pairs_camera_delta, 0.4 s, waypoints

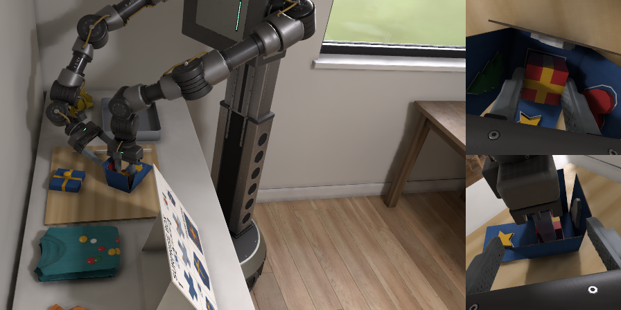R -430 -4 1565, 76 64 8, -33 50 -80, 90. L -372 66 1584, -13 82 56, -93 -29 20, 39. Base. Camera 1040, 14 -82 -56

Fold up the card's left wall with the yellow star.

R: position x=-13 y=-14 z=+10 rotation rx=-0.8 ry=+5.1 rz=+4.2 grip=+10 | L: position x=+0 y=+0 z=+0 grip=-6 | base forward=+0 left=+0 turn_left=+0.0
